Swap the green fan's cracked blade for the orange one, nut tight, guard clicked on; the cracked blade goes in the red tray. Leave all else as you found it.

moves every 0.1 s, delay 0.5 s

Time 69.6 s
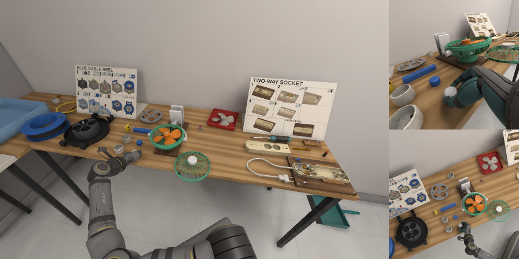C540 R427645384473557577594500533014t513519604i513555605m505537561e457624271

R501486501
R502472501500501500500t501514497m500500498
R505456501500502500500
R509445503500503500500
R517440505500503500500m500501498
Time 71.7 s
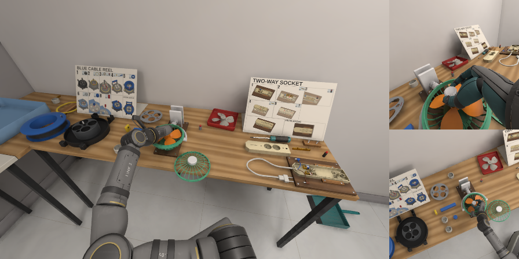C540 R467617395481558579597500524014t513520604i513555605m505538553e457604273

R500503500
R501505500
R501506501
R501506501e499508500
R501506501e499508500
R501505501e499507501
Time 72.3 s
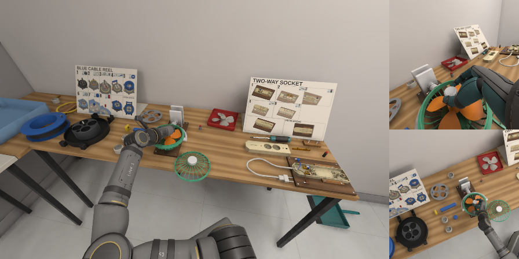C540 R468618395481557580597500523014t513520604i513555605m505538553e457604273

Re500502499
hold
Rt502514496
hold
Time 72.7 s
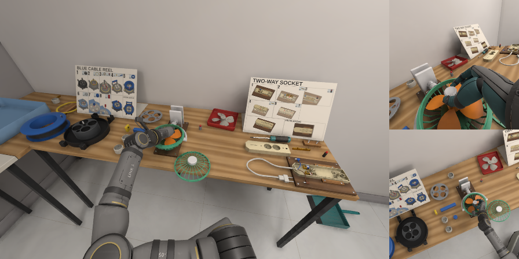C540 R468619395481557580597500523014t513520604i513555605m505538553e457606273

hold
Rt501507499i501493499
R500499500t499500500i500499500
Rt499499500i500501500
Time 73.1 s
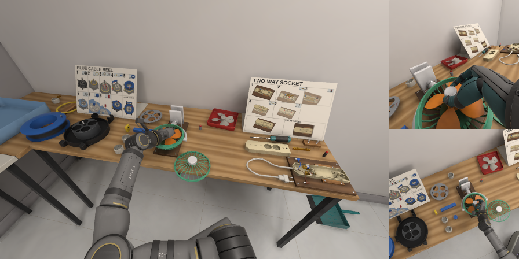C540 R468620395481557580597500523014t513520604i513555605m505538553e457606273

Rt500498500i500501500
R501499500t500498500i500502500
R501499501t500497500i500502500
R500502506i500502499
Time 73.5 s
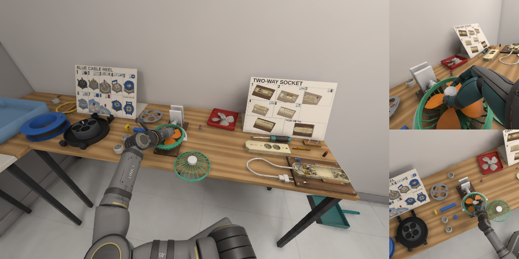C540 R468620395481557580597500523014t513520604i513556606m505538553e457606273

R497505510t500499500
R488505507i500502500m500499504
R481502498m500500505
R485502483t500501500m500500505
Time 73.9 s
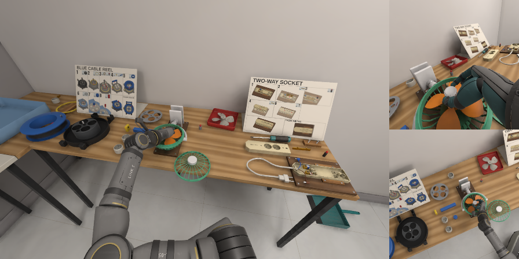C540 R468620395481557580597500523018t513518604i513559606m505538553e457606273

R495502473m500500505
R510502473i500492499m500499504
R522500481i499487499
R530499497i500486498
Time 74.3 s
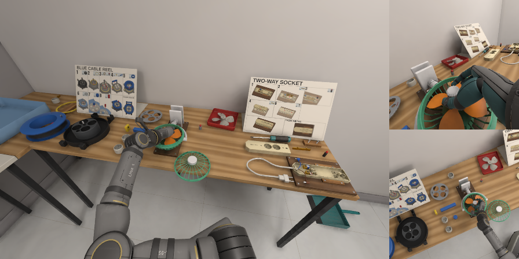C540 R466621397481558579597500523020t513516604i513561605m506537554e457607275

R532498511i500495499
R521500524i500501500m500500501
R507502531i500503501
R490502528
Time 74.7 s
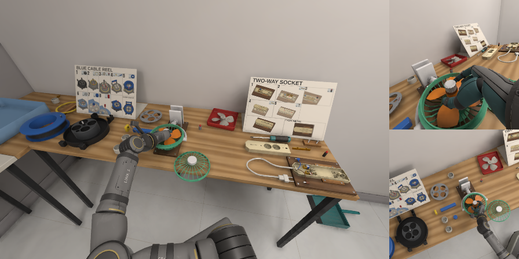C540 R465621390480557580597500524022t513517604i513567606m505537560e457608268

R477503523t506506500
R471501509t507512500
R470498492t505511500
R475499478
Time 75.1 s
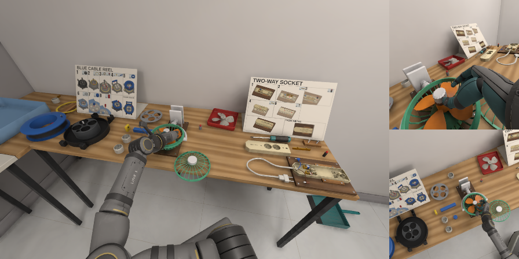C540 R473621393480557579597500524022t510513604i513560605m506536561e457604271

R490504472t500501500
R510503473t499498500e502507473
R522501480t498497500i499487499e503499477
R529499496i500486499
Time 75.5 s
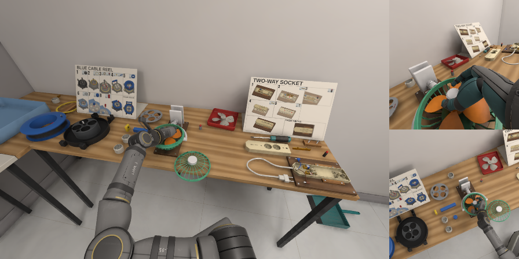C540 R468621398481558579597501523021t513516604i513561605m505538562e456606275

R531498510i500495499
R521500523i500501500
R507502531m500500501
R490502528
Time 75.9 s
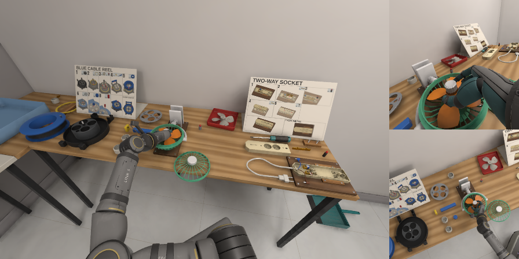C540 R465622391480557580597500524020t514519604i513567606m505537562e457608268

R477502523500501500500t505506500
R472501509t506512500
R470498492t504511499
R475499479t502506500
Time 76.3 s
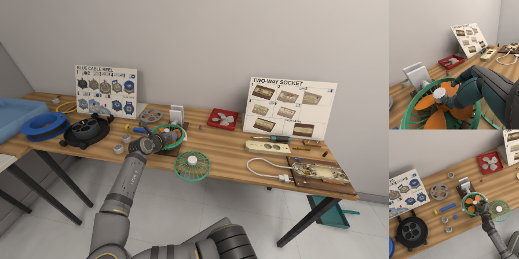C540 R473621393480557579597500524022t510514604i513560605m506536562e457604271

R488504472t500501500
R509503473t499498501
R522501480t499497500i500488499
R530498496i500487499
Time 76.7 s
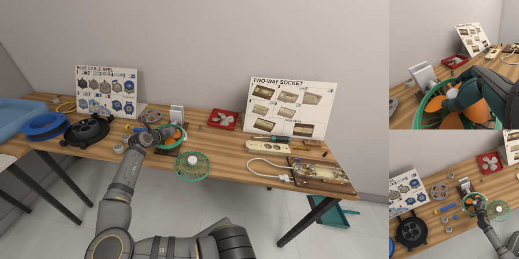C540 R468621398481558580597500523021t513516604i513561605m505538563e456607275

R532498510i500495500
R521500523i500500501
R506502531i500502500
R489502528i500502500
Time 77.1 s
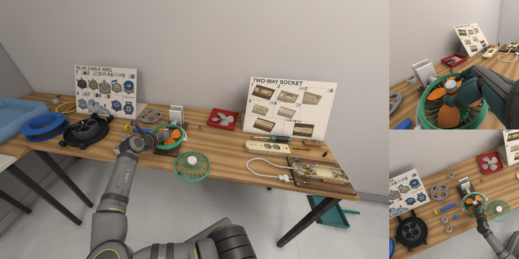C540 R465622391481557580597500523021t513519605i513567606m506537563e457607268

R477502523t505506501
R472501509t506512500e497517511
R470498492t504511500e498516497
R475499478e500512480
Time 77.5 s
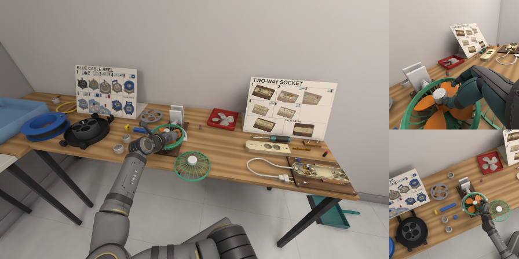C540 R473621393481557580597500523023t510513604i513560606m506537563e457604271

R490505472t500501500
R509504473t499498500
R522501480i499488499
R529498496t499498500i500487499
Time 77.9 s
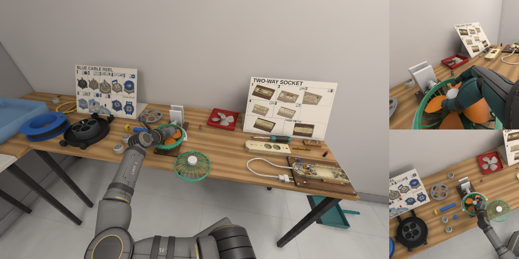C540 R468621398481557580597500523021t513516605i513562605m505538563e456607275

R532498510i500495500
R521500524i500500501
R507502531i500502500
R489502528
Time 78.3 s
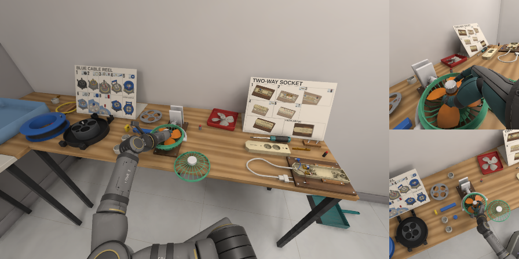C540 R465622391481557580597500523021t514519604i513567606m506537563e457608268

R477503523
R471501509t507512500
R470498492t504511499
R475499478
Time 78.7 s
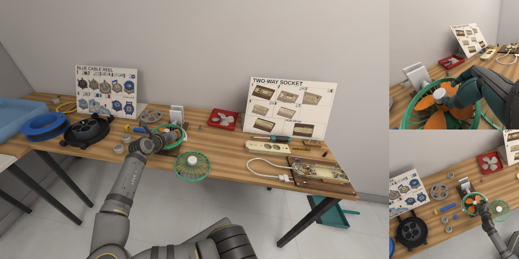C540 R473621393481557580597500523023t510513604i513560606m506537563e457605271

R489504472t500501500
R509503473t499498501
R522501480i499488500
R529499496t499498500i500487499
